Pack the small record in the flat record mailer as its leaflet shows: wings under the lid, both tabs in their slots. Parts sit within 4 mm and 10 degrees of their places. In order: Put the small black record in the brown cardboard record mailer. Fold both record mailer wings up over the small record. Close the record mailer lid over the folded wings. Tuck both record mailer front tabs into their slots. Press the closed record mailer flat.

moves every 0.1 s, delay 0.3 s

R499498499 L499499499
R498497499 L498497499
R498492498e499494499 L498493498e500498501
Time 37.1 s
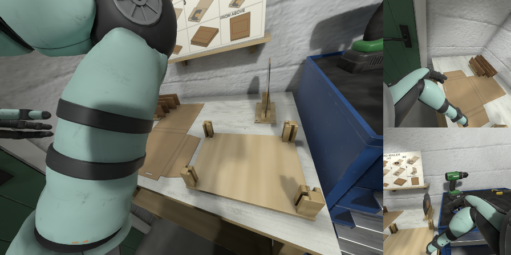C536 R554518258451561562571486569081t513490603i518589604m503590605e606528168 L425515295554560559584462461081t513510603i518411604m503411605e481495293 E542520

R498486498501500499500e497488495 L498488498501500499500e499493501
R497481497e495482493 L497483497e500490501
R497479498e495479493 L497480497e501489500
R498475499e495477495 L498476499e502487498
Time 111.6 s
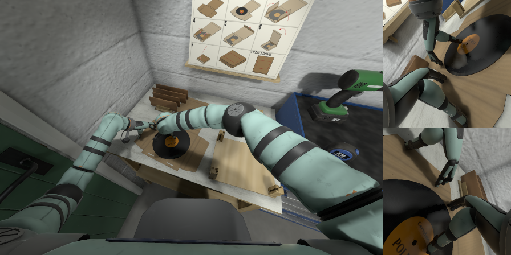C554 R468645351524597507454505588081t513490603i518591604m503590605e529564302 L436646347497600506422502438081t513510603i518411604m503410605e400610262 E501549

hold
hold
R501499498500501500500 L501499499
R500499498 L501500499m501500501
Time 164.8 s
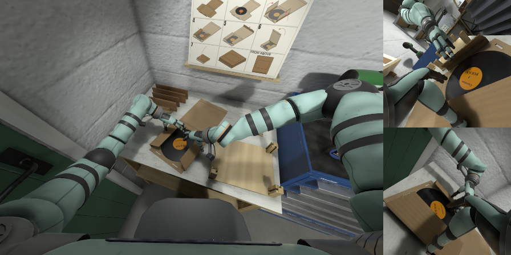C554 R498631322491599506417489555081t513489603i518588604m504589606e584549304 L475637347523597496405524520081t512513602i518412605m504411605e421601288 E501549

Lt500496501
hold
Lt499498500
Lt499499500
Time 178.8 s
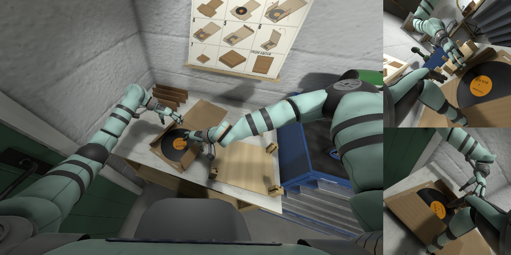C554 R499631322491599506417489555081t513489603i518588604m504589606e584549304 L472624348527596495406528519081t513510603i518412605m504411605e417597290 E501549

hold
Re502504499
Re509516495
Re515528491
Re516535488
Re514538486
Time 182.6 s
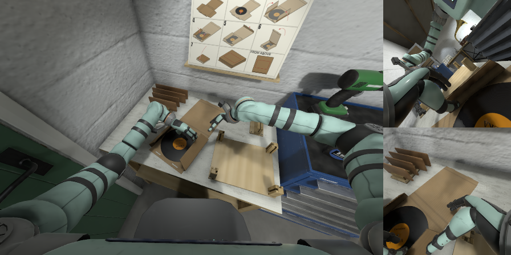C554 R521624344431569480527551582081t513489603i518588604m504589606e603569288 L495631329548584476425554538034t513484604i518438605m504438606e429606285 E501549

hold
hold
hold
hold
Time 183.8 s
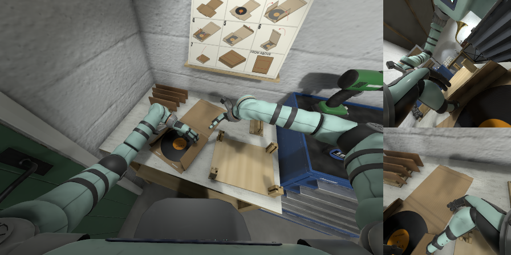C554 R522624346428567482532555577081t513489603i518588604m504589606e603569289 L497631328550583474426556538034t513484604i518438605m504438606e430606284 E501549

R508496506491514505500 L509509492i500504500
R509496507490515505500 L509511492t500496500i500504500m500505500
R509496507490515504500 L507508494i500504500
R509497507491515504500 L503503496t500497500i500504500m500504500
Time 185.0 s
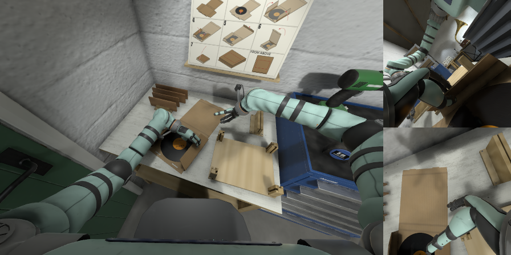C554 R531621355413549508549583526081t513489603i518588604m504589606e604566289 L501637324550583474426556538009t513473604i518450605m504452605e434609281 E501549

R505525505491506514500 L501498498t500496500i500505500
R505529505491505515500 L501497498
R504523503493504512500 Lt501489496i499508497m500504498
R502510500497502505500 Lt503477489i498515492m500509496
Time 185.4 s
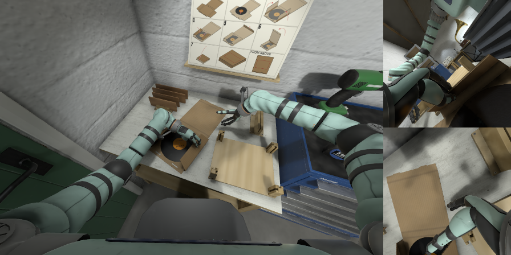C554 R534627358409539515540592505081t513489603i518588604m504589606e603569288 L501636324550583474426556538003t513469605i518455606m504451605e434609281 E501549

Lt504469482i498520488m500511495
Lt504471483
Lt504471483i496521488
Lm501510495
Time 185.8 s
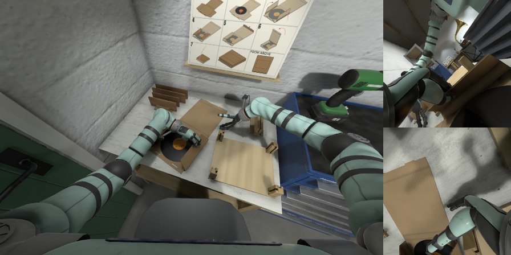C554 R536635359405527516527596495081t513489603i518588604m504589606e600578287 L502636324550583474426556538000t513466604i519456605m503454604e434609281 E501549

hold
R498498500
hold
hold
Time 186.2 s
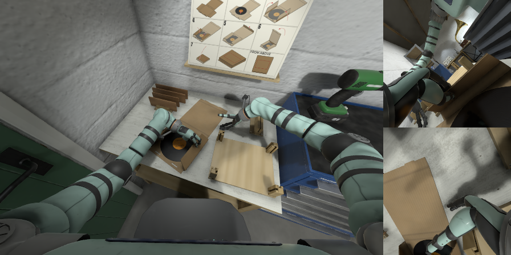C554 R536634360405527516527596495081t513489603i518588604m504589606e600578287 L502636324550583474426556538000t512465604i518456605m502454604e434609281 E501549

hold
L498493500
L497487501
L497484501
R499498499 L497483501
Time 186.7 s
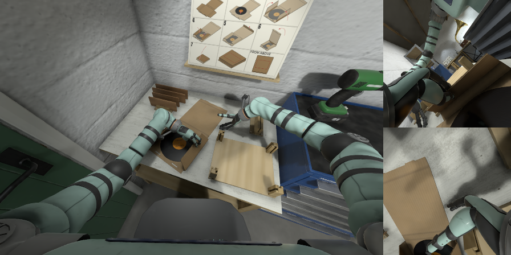C554 R536634360405528516527596495081t513489603i518588604m504589606e599578288 L502636324550583474427556538000t512465604i518456605m502454604e434609281 E501549

L497483501
L497485500
L497491500
hold
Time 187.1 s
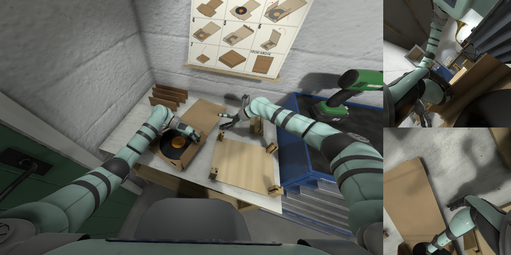C554 R536634360405528516527596495081t513489603i518588604m504589606e600578287 L501630325549583474426556538000t512465604i518456605m502454604e432608282 E501549

hold
hold
R487498507
R475498516
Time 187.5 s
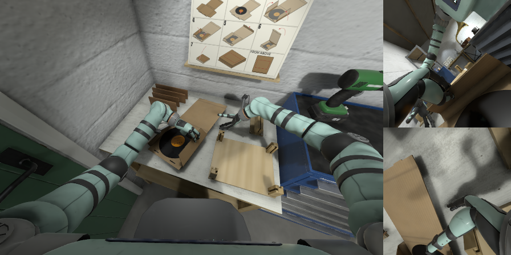C554 R535634360405528516527596495081t513489603i518588604m504589606e599578287 L500626325550583474426556538000t512465603i518456605m501454604e430607283 E501549

R471499519
R474498518500500501500
R487495509501501506500
R501493500503501511500 L500499498500500499500
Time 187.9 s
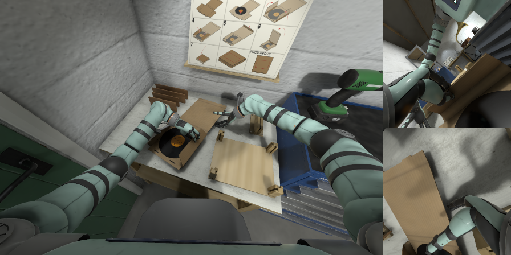C554 R529634365405527516527596495081t513489603i518588604m504589606e594579291 L500626325550583474426556538000t512465603i518456605m501454604e430607283 E501549

R508492496503500514500 L501505498499500497500
R509492496503500514500 L501512498497500495500t505472484i498522487m503511494
R505495498502500509500 L500515498497499494500
L500515499498499495500
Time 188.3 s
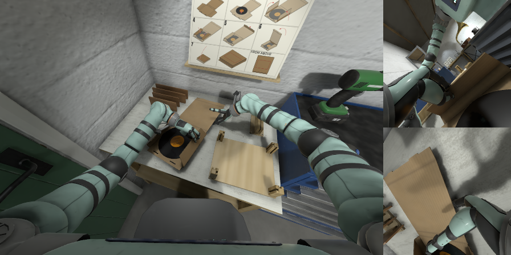C554 R525632368403516517516599497081t513489603i518589604m504589606e588581293 L500627325551582474427557538000t512465603i518456605m501454604e431607283 E501549

L500508499498500497500t504473485m498509496
R499498498 L499501499
hold
Lt505473485m500510495
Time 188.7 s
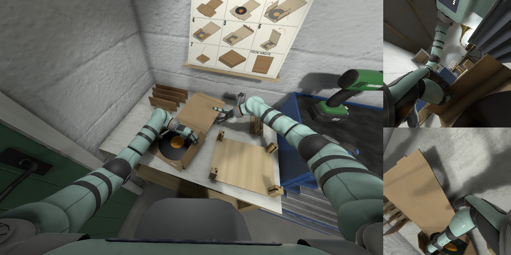C554 R527631368402505517505600499081t513489603i518589604m504589606e589585291 L500633325557577471432564535000t512465603i518456605m507454604e433609282 E501549

hold
hold
hold
R499498498i499501500
hold
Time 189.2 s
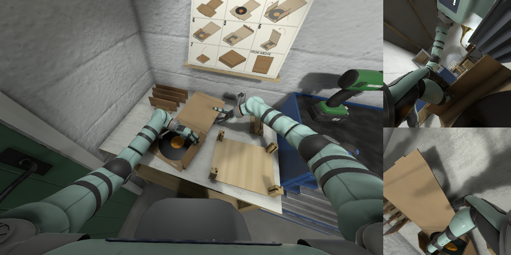C554 R527631368402505517505600499081t513489603i518589604m504589606e589585291 L500634325557576471432565535000t512465603i517456605m503454605e433609282 E501549

Lm501511494
hold
hold
Lt503485494i499512495m500506497
Ri500498501 Lt499500500i500501500m499500500
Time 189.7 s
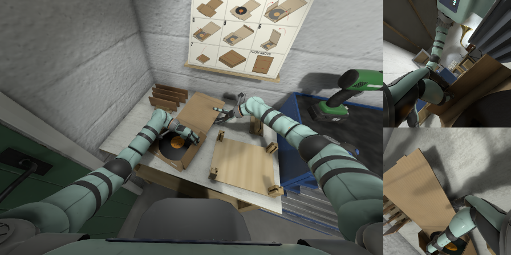C554 R527631367402505517505600499081t513489603i517590604m504589606e589585290 L500634325557576471432564535000t512465603i517456605m503454605e433609282 E501549

L499499499t500501500i500499500m500499500
Lt500501500i500499500m500498500
Lt500501500i500498500m500498500
Ri500498501 Lt500502500i500498500m500497500
Lt501510500i500490499m500492500
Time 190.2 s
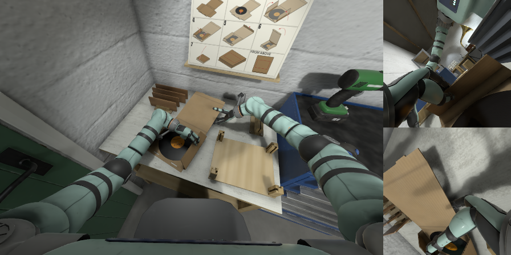C554 R527631368402505517505600499081t513489603i518590604m504589606e589585290 L500634325557576470432564535000t511467604i517455606m503453605e434608282 E501549

Lt501515500i500486499m500487500
Lt501517501i500483500m500485501
Lm500490500
hold
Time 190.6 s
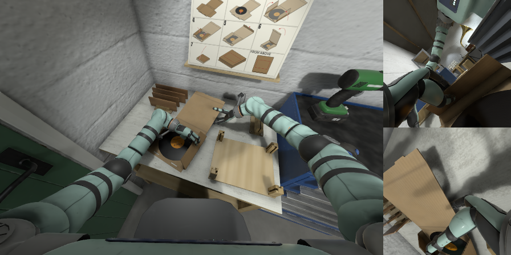C554 R527631367402505517505600499081t513489603i518589604m504589606e589585290 L500634325557576470432564535011t512472604i517449605m503447605e433608282 E501549

Lt500503500m500498500
hold
hold
hold
hold
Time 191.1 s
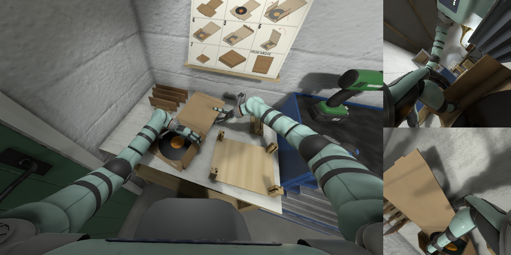C554 R527631368402505517505600499081t513489603i518589604m504589606e589585290 L500634325557576470432564535039t512486605i518435605m503434605e433608282 E501549

Ri501500500
L500499499
L496495500501500501500
L489488503502500503500
L485484506503500504500
Ri499499500 L484482507503500505500
L483484502504500505500
L482488495508500506500
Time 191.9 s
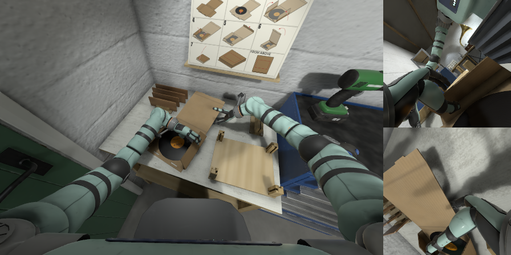C554 R527631367402505517505600499081t513489603i519589604m504589606e589585290 L498632326556578472430562536040t512487605i518435605m503434605e431608282 E501549

L481490490510501507500
L481490488511501507500
L481491488511501506500
L481491488511501506500e484501491
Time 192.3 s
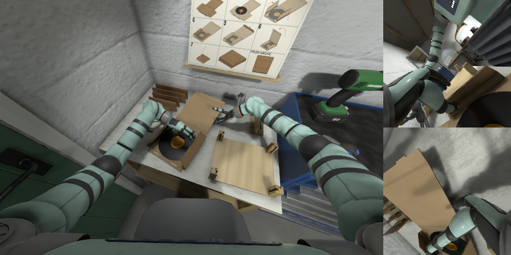C554 R527631367402505517505600499081t513489603i518589604m504589606e589585290 L491626327549585479425553540040t512487605i518435605m503434605e424606282 E501549

L486493491508501505500
L494496496
hold
Ri500499500
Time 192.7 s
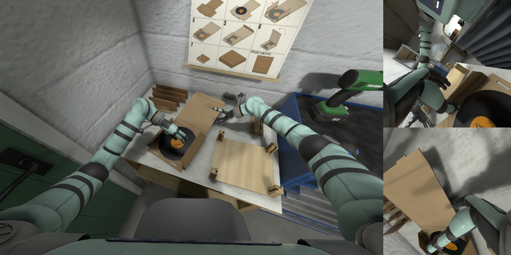C554 R527631368402505517505600499081t513489603i518589604m504589606e589585290 L482622323539592494421537549040t512487605i518435605m503434605e415608278 E501549

hold
Ri500498500 Lt500502500i500497500
Ri500497501 Lt500512501i500486499m500492500
Ri500496501 Lt499527497i500470493m500481498
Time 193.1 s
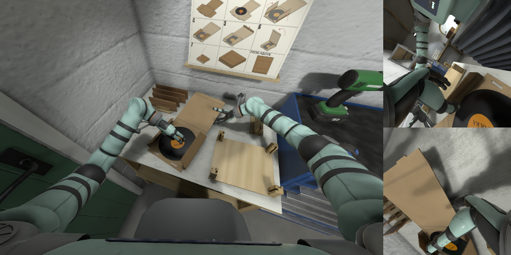C554 R527631368402505517505600499081t513489603i518589604m504589606e589585291 L480622322537593496420534550040t512487605i518435605m503434605e413607277 E501549

Ri500494502 Lt500536489i500465488m500466491
Ri500494502 Lt499532485i500469486m500463486
Ri500494501 Lt500520487i500482489
Ri500495501 Lt501509492
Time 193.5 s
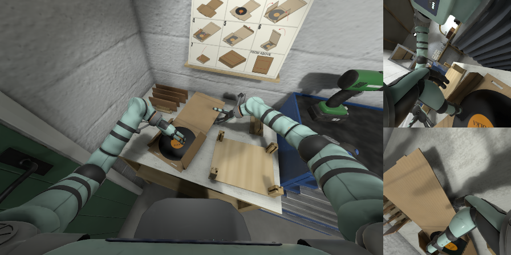C554 R527631368402505517505600499081t513489603i518587604m504589606e589585291 L480622322537593496421534550061t512498605i518421604m503427605e413608277 E501549

Lt501504496
Lt501502498
Ri500497501 Li504494497m501503506
Li504493494m501501504
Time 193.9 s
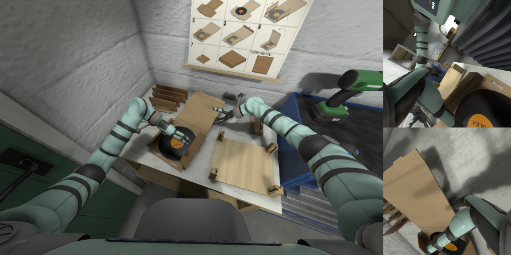C554 R527631368402505517505600499081t513489603i518580606m504589606e589585291 L480622322537593496421534550081t512529591i518391590m503391592e413607277 E501549

Ri500499500 Li504493494m501499503
Li502494494m500495499
Li501496497m500494499
Lm500494498
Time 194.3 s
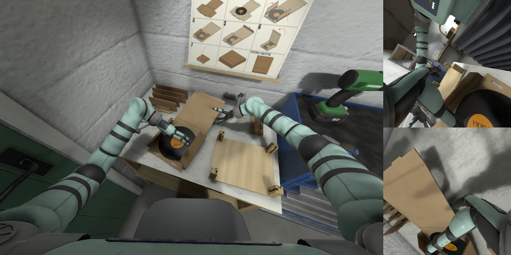C554 R527631368402505517505600499081t513489603i518579607m504589606e589585291 L480622322537593496421534550081t513531589i520385587m504391595e413608277 E501549

Ri499499500 Lm500494498
Lm500494498
Lm500495497
Ri500500501 Lm500494496
Ri500500501 Lm500494496
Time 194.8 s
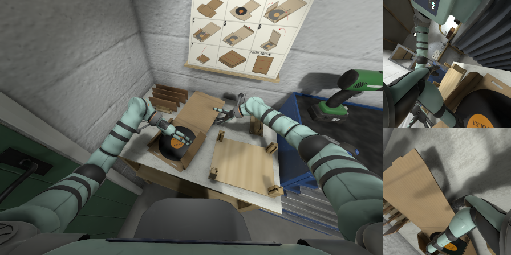C554 R527631368402505517505600499081t513489603i517579606m504589606e589585291 L480622322537593496421534550081t513531589i522380582m504382593e413607277 E501549

Ri500499500 Lm500495496
Ri500499499 Lm500496497
Ri500501499 L499499498501500500500
Ri500503499 L497502496506499502500
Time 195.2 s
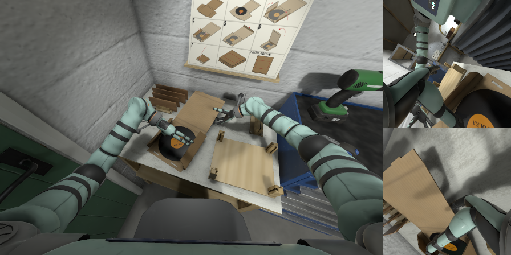C554 R527631368402505517505600499081t513489603i517580607m504589606e589585291 L480622322537593496421534550081t513531589i522380582m504374588e413607277 E501549

Ri500501500 L494507495511498505500
L493509494514497507500
Ri501499500 L493509493515497507500
L493509493515498507500
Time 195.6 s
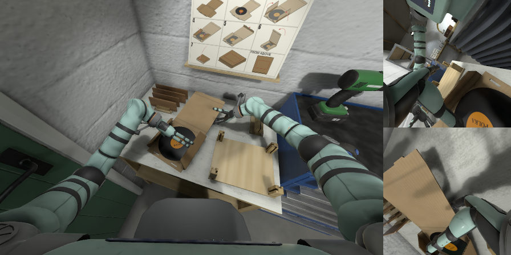C554 R527631368402505517505600499081t513489603i517582606m504589606e589585290 L479623322535594502419529551081t513531589i522380582m504371586e413608276 E501549

Ri501498500 L493510493515498507500e503513479
R500498499i500498501 L493510493515497506500e506514476
Ri500498501 L493509494515497506500e505513476
Ri500497501 L494509496511499507500
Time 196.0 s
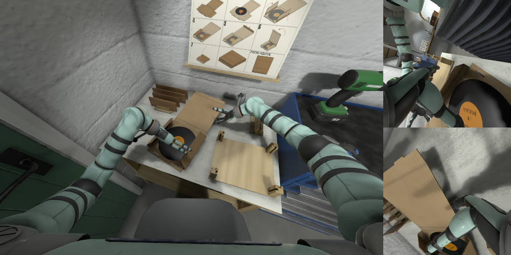C554 R527631368402505517505600499081t513489603i518582605m504589606e589585291 L476628320524594525415508552081t513531589i522380582m504371586e411613268 E501549

L496509499507500507500
L493509504506500508500
Ri499499500 L487508508506501509500
L485506509505501508500
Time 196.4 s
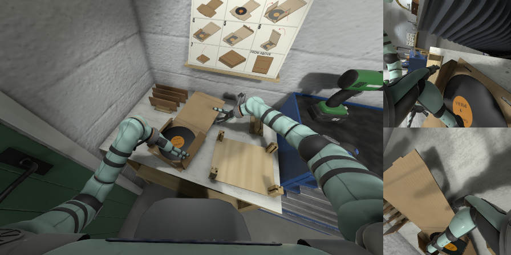C554 R527631368402505517505600499081t513489603i518580606m504589606e589585291 L473633319514589543414490550081t513531589i522380582m504371586e413618258 E501549

L486505507504500506500i501500500
L489505505503500504500
L493506503i502501501e503502497
L497504501500500500500i502502502
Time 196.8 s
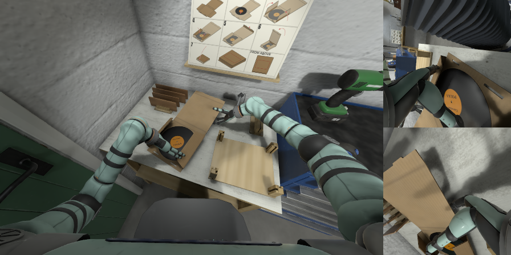C554 R527631368402505517505600499081t513489603i517580606m504589606e589585291 L467636323504586550416476549081t513531589i522379581m504371586e412618258 E501549

Li502503502m500498497
Lm500497495
Lm500499498
Lt500498502i495511510m500503502
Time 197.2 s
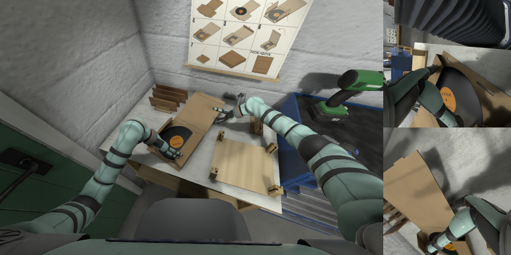C554 R527631368402505517505600499081t513489603i517580606m504589606e589585291 L465639324503586551417474549081t512531589i523379581m504371586e412618257 E501549

Ri501499500 L501502497497501496500t501500500i494512510m500520506
L503507495493502490500i494513510m500517504
L503508495492501488500i496509505m500516502
L502508496493500489500i498503502m500504497
